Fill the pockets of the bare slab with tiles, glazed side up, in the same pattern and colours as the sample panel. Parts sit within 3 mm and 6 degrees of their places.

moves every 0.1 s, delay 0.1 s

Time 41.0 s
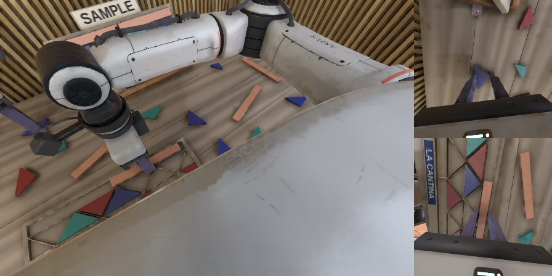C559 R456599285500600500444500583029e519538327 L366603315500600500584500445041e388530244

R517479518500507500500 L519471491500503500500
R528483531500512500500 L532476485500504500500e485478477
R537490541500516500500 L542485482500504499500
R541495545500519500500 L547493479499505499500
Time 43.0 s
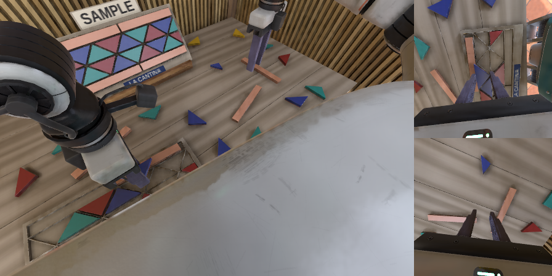C559 R541592379499600499567501574039e588534323 L462591273499600500559501419041e396509246

R520521524501509499500 L524512490500503499500
R508521512501504499500 L511511495e508502508
R501514504 L504507498e501500502
R499505501 L501502499500500499500
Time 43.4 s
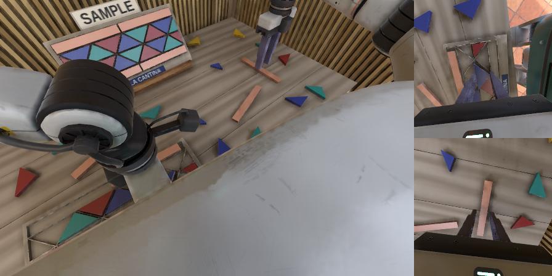C559 R549600388500600499575501566039e586537324 L470596269500600500556500417041e400510251

R500500500501500500500 L500500500
R500500500
hold
R499504500 L500503500
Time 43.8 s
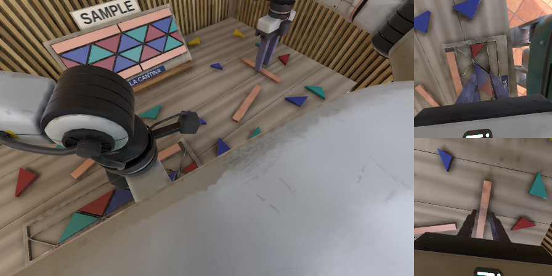C559 R549601388500600500575500566039e587537323 L471596269500600500556500417041e400510250

R499507501 L500507501
R499506501 L500507501
R500503501 L500504500
R500501500 L500502500
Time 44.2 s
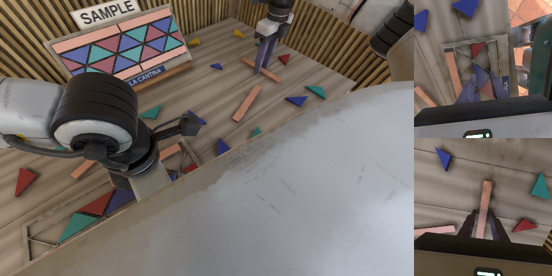C559 R548603388500600500575500566039e586537323 L471598269500600500556500417041e400511251

L500501500
L500501500
R500500500500500500461 L500501500500500500510
L500500500500500500507
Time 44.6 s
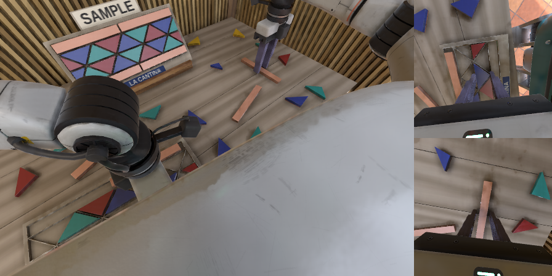C559 R548603388500600500575500566039e586537324 L471599269500600500556500417041e400512251

hold
hold
hold
hold
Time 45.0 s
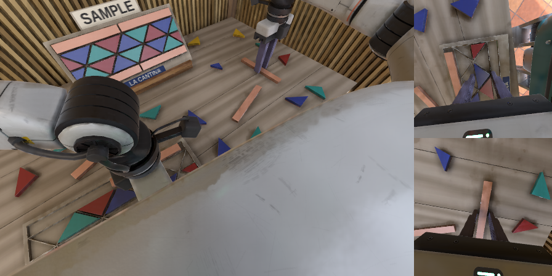C559 R548603388500600500575500566022e586537324 L471599269500600500556500417048e400512251

R500499500 L500499500
R500494500 L500494500
R500486500 L500488500
R500475500 L500479500500500500503
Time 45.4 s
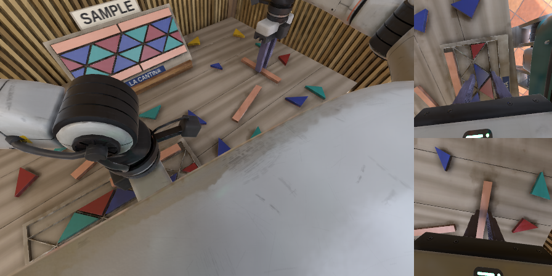C559 R549601388500600500575500566022e586537323 L471597269500600500556500417048e400510250

R500465500e499486502 L500471500
R500459500 L500467500
R500458500 L499468499
R500468500 L500475499
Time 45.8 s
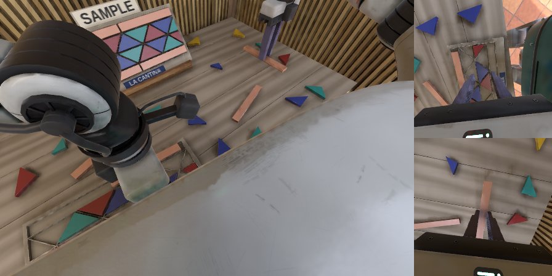C559 R549586388500600500575500566022e585531324 L471584269500600500556500417051e399504247

R500480500 L500484500
R500491500 L500493501
L500498500
hold
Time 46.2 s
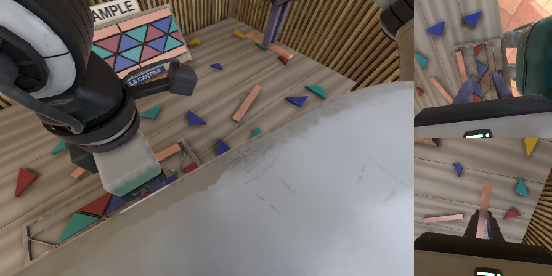C559 R549578388500600500575500566022e584529325 L471578269500600500556500417051e399502246

hold
B499500501
B497500506
B494500515
B490500526
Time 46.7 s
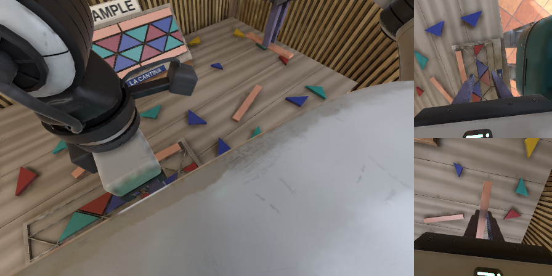C559 R548578388500600500575500566022e584529325 L470578269500600500556500417051e399502246

R499499500 B486499536
B483499546
R499499500 B480499554
B476499561
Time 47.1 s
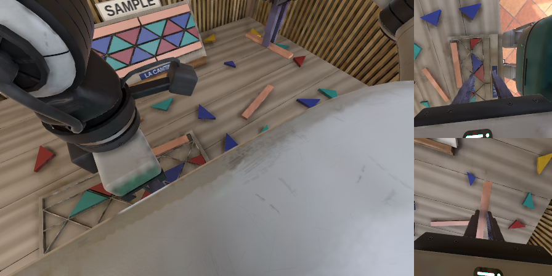C559 R548578388500600500575500566022e582529326 L470578269500600500556500417051e399502243

B474499568
R500499499 B472498573
B471498576
L500500500 B471498577
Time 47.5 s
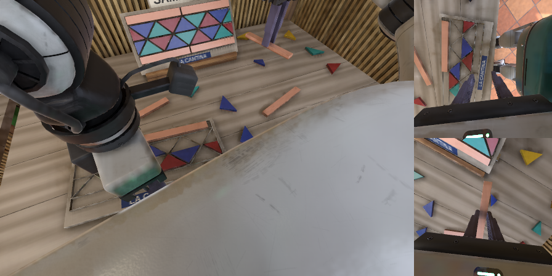C559 R548578388500600500575500566022e581529326 L471578269500600500556500417051e399502241

R500499500 B471498578
B471498577
B471498574
B473498569
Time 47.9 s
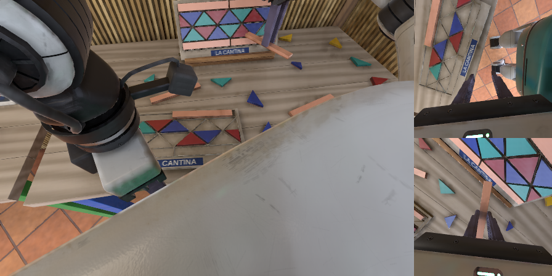C559 R548578388500600500575500566022e581529326 L470578269500600500556500417051e399502242

B476498563
B479499557
B482499549
R501500500 B485499540
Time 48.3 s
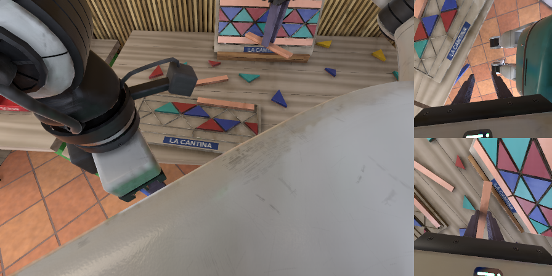C559 R548578388500600500575500566022e582529326 L470578269500600500556500417051e399502244

B488500530
B492500519
R500500500 B497500509
R501500500 L501500501
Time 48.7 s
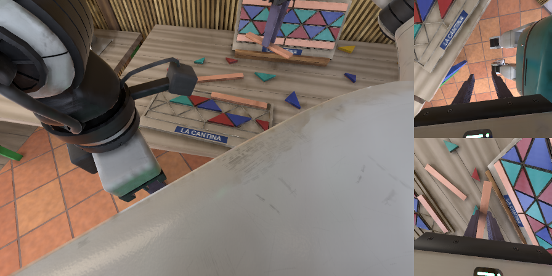C559 R548578389500600500575500566022e584529325 L470578269500600500556500417051e399502246

hold
hold
hold
hold
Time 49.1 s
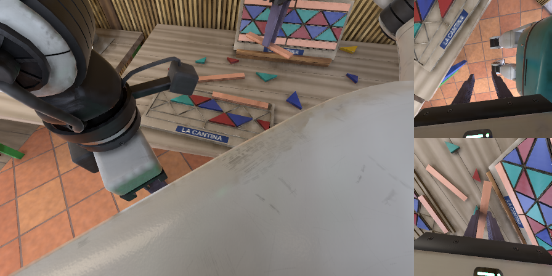C559 R548578388500600500575500566022e584529325 L471578269500600500556500417051e399502246

R491501493500498500500
R480503483500496500500
R467505473500493500500
R457506465500491500500
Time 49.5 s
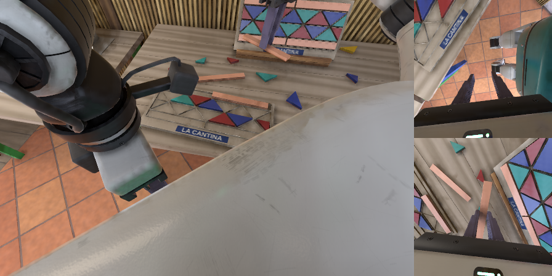C559 R542579383500600500572499569022e585530324 L471578269500600500556500417051e399502246

R452507460499490500500
R451507459499489501500e491501504
R451507460499489501500
R451507460499489500500
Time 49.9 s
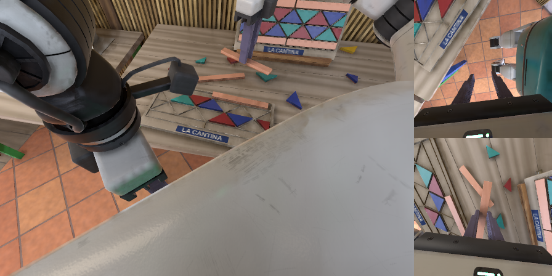C559 R524582368500600501562499578022e583532325 L471578269500600500556500417051e399502246

R451508460499490500500
R451507460499490501500
R452507460499489501500e469501510
R452507460499489500500e464500509
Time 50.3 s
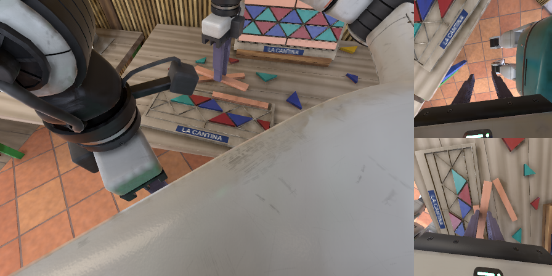C559 R503585351500600500549499587022e573533329 L471578269500600500556500417051e399502246

R451507460500490500500e460502508
R452510461500490501500e458503506
R457512465500491501500
R464514470499492501500
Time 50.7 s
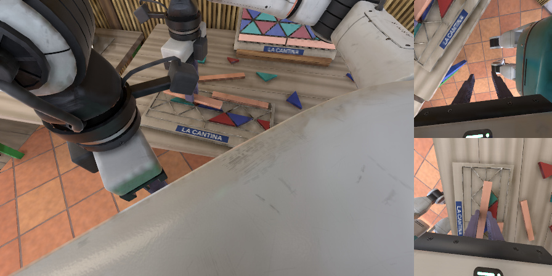C559 R479589331501600500533499595022e551533333 L471577269500600500556500417051e399502246

R477514481499495501500
R489513491500497500500
R496507497
hold
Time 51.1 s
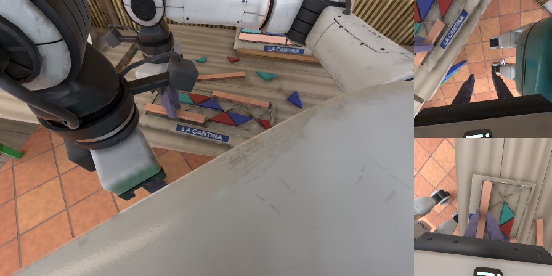C559 R470595324500600500526500597022e544536333 L471577269500600500556500417051e399502246

hold
hold
hold
R500504501
R500507501
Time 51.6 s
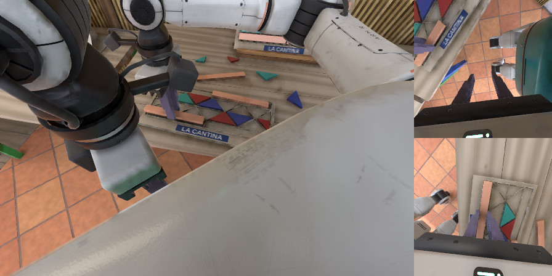C559 R470595324500600500526500597022e544536333 L471577269500600500556500417051e399502246

R500509501
R500507501
R500504501
R500502500500501500510
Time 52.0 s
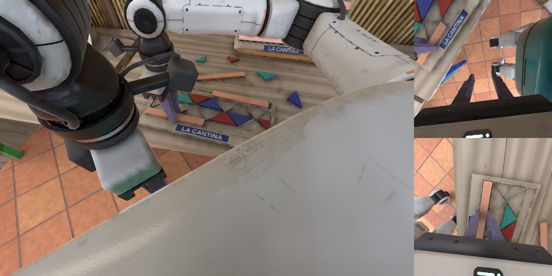C559 R470598324500600500526500597022e544538333 L471577269500600500556500417051e399502246

R500501500500501500507
hold
hold
hold
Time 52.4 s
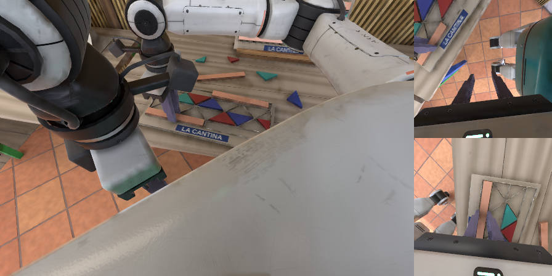C559 R470599324500600500527500596029e544538333 L471577269500600500556500417051e399502246

hold
R501498500
R504490501
R509481503500500500506
R524479508
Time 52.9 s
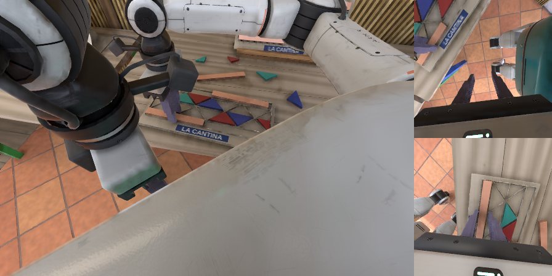C559 R471596325500600500527500596029e546536333 L471577269500600500556500417051e399502246

R541482514
R554489519
R560495520500499500500
R562500521e560496485
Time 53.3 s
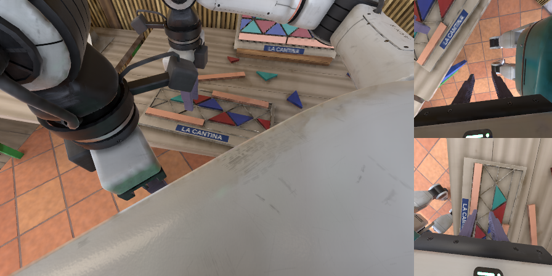C559 R487589330500600500527500596035e561535332 L471577269500600500556500417051e399502246

R561502521
R556505519
R548509516
R530510510
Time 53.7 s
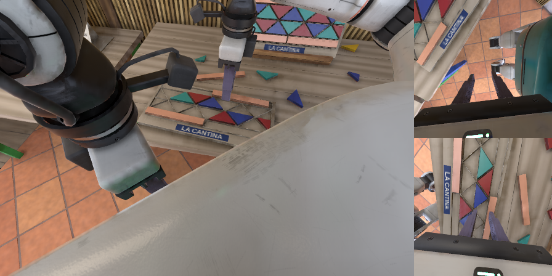C559 R513589339499600500526500597035e586533324 L471576269500600500556500417051e399502246

R514510505
R504507502
hold
hold
